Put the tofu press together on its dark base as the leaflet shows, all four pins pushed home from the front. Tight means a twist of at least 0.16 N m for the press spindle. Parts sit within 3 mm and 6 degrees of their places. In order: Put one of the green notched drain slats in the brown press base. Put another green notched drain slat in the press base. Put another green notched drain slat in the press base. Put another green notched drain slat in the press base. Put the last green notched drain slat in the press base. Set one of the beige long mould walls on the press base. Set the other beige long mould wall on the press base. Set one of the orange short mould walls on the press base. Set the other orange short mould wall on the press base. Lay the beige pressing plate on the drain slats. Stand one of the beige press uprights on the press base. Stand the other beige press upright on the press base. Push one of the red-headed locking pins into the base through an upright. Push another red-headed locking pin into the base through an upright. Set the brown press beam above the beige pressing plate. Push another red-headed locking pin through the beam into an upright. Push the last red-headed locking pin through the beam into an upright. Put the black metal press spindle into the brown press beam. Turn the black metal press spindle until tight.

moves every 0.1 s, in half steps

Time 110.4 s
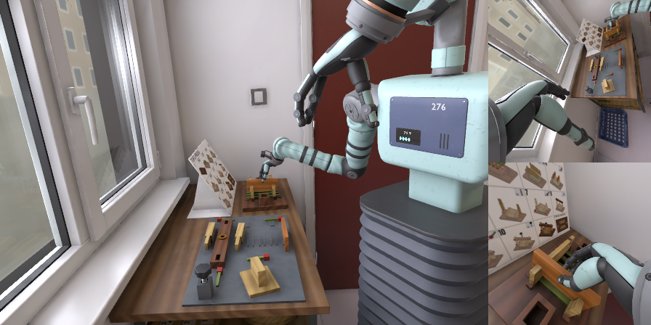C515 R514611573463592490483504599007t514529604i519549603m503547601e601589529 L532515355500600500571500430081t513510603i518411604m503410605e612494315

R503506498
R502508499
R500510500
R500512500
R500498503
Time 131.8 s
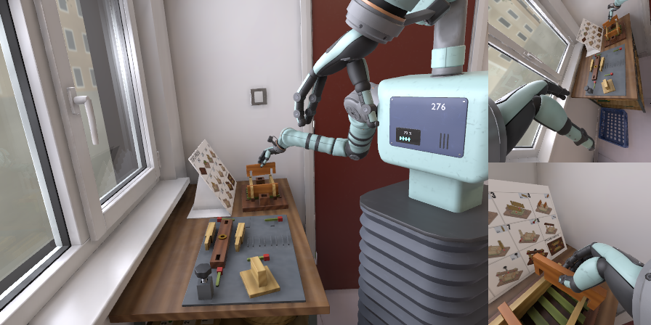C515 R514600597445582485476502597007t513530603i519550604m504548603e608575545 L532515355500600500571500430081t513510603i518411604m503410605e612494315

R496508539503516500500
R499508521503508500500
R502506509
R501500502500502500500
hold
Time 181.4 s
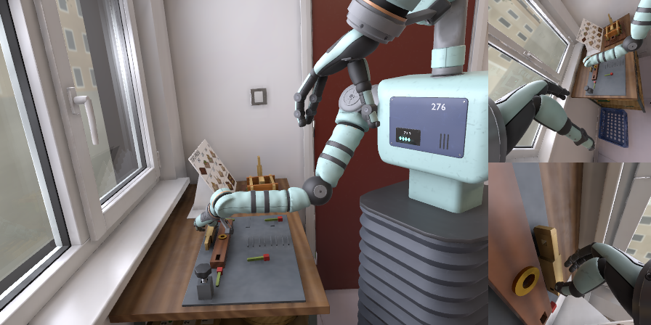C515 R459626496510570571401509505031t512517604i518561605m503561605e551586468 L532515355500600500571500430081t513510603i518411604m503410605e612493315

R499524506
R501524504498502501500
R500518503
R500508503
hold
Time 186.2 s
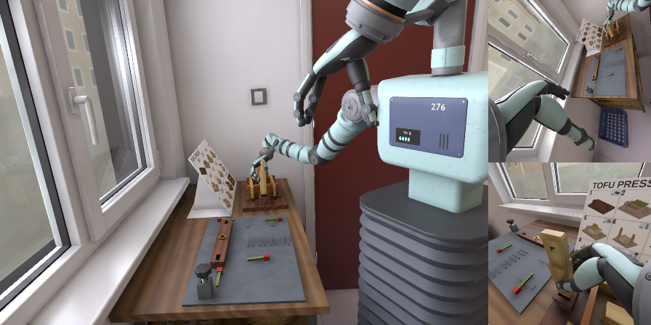C515 R513604560519569430402511484019t511522606i519554604m504554603e572578540 L532515355500600500571500430081t513510603i518411604m503410605e612494315

R502496496
hold
hold
hold
R504500499500500497500
R506504501499502493500
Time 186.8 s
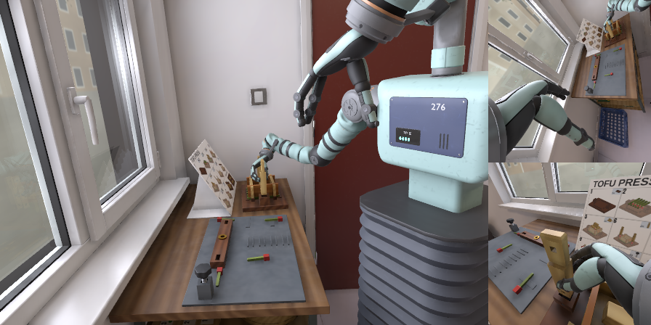C515 R513605560520569430402513484019t511522606i519554604m504554603e572578540 L532515355500600500571500430081t513510603i518411604m503410605e612494315

R504510502
R503514500
R502522499
R503528498
R503526498
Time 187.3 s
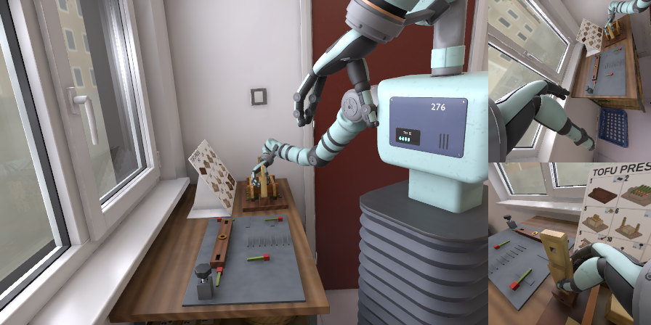C515 R513611560520568430402514485019t511522606i519554604m504554603e571578539 L531515355500600500571500430081t513510603i518411604m503410605e612494315

R503520500
R503514500e487500493
R503508500
R503502498
hold
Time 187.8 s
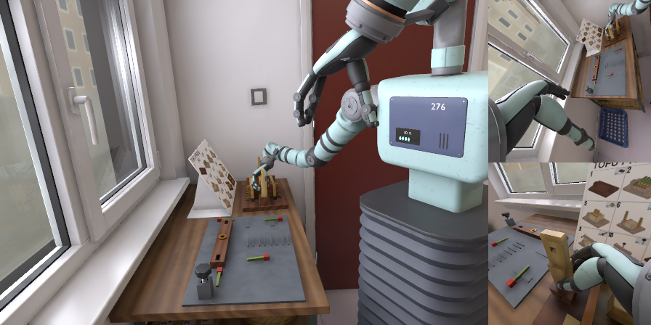C515 R513615560520568430402514485019t511522606i519554604m504554603e569578537 L532515355500600500571500430081t513510603i518411604m503410605e612493315

hold
Rt502498500i500505500m500505500
Rt504490500m500505499
Rt507489500i499505500m501505499
Rt504490499i499504499m500505499
Rt499496499i499505501m500505502
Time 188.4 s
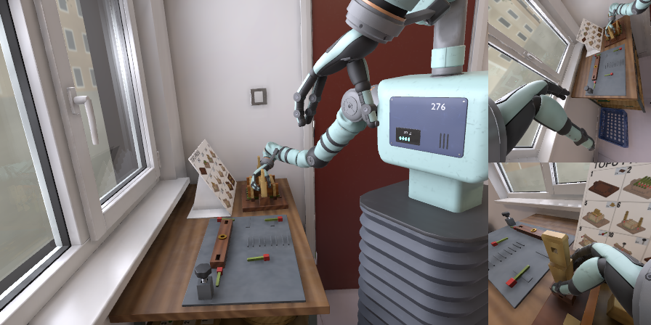C515 R513615560520568430402514485035t516512606i519559604m504560602e569578537 L532515355500600500571500430081t513510603i518411604m503410605e612493315

Rt496502499m499502502
Rt497504499i500501501
Rt498504500m500500502
Rt500503500i499499501
Rt500502500m500500501
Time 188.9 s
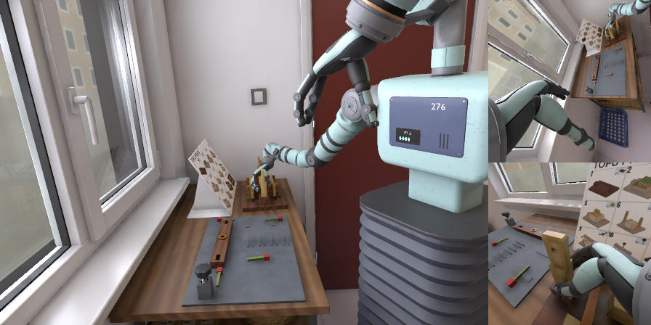C515 R513615560520568430402514485035t513515605i518562605m504563605e569578537 L532515355500600500571500430081t513510603i518411604m503410605e612493315

R503498500
hold
hold
R502478499
R502456499
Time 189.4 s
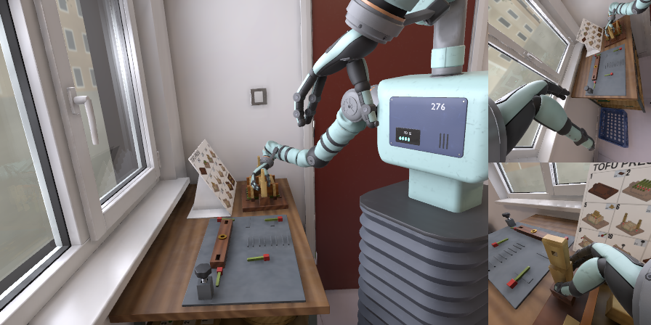C515 R513612560520569430402514485034t513516605i517562606m503562605e569578538 L531515355500600500571500430081t513510603i518411604m503410605e612493315

R503434500
R503414498e535484531
R501400492500500500500
R495400478501500502500
R481442441507498505500
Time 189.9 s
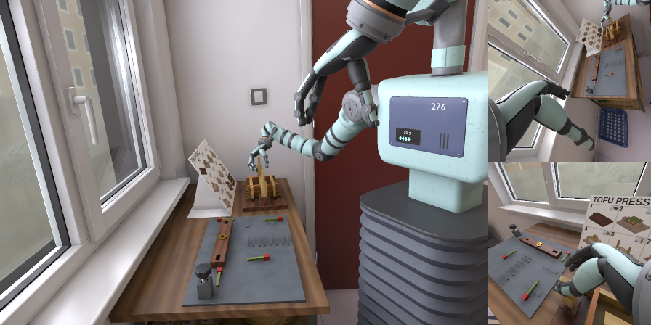C515 R512590557520571432402514485034t513516605i517562606m503562605e578574545 L532515355500600500571500430081t513510603i518411604m503410605e612493315

R470490404511496507500e495546453
R464518391512496508500e484560428
R464530391513496507500e479558419
R464532391513498507500e479552412
R467532394513498510500e479546409
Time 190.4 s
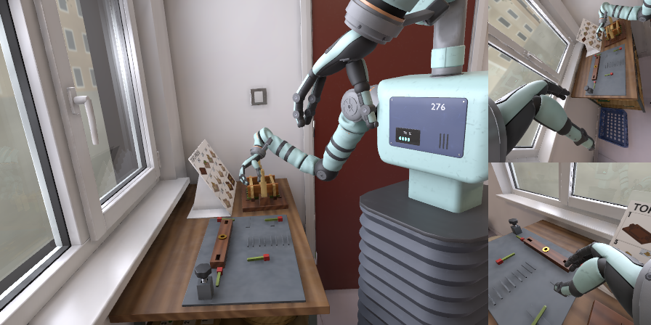C515 R501597527517580443402509484034t513516605i517562606m503562605e574588526 L531515355500600500571500430081t513510603i518411604m503410605e612493315

R467532394513496510500e477538403
R467532394515496509500e476530399
R465532392515496509500
R465534392515496509500e500516429
R467534394515496509500e516510472
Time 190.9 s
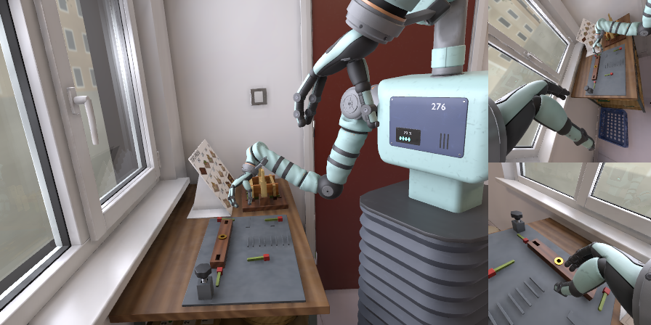C515 R491607497512589456402504481034t513516605i517562606m503562605e570596501 L531515355500600500571500430081t513510603i518411604m503410605e612493315

R466534397513496510500e517506499
R466534397513496510500e507502509
R466536397513496510500e497498505
R466536397513498510500e486498488
R468536395513498510500e478496482
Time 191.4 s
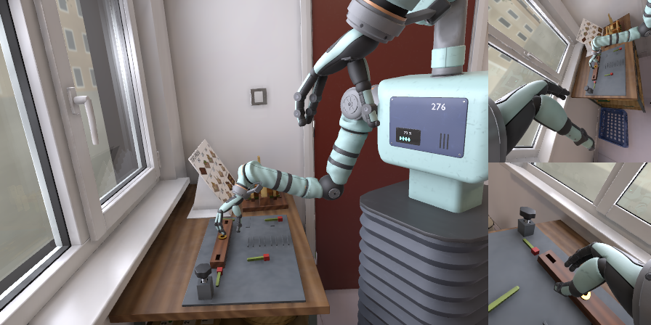C515 R480618468505595469403498477034t513516605i517562606m503562605e570597500 L532515355500600500571500430081t513510603i518411604m503410605e612493315

R469536400513496510500e472494471
R469532407510496510500e468492469
R476526425509498508500e469490481
R485522448507500505500
R492518471502500503500
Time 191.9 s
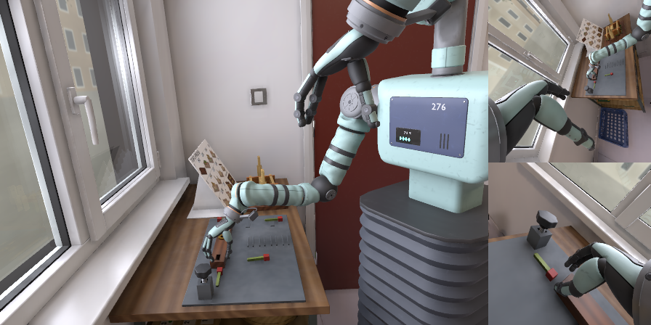C515 R473626447499597478404493474034t513516605i517562606m503562605e563595493 L532515355500600500571500430081t513510603i518411604m503410605e612493315

R496514485501500502500
R499508496
hold
hold
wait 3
R501496504
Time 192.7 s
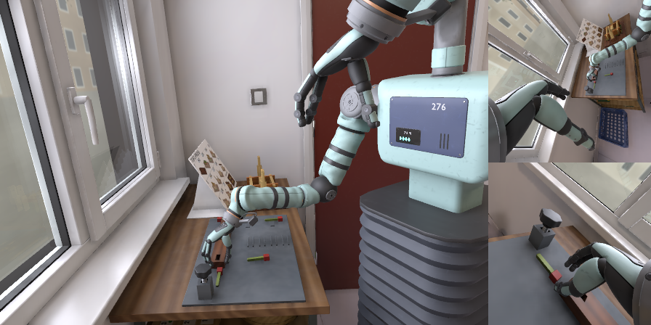C515 R472628446499598478404493474034t513516605i517562606m503562605e562594491 L532515355500600500571500430081t513510603i518411604m503410605e612493315

hold
hold
hold
Rt508502500i500498500m500495501
Rm500491497
Rt507501500m500491497
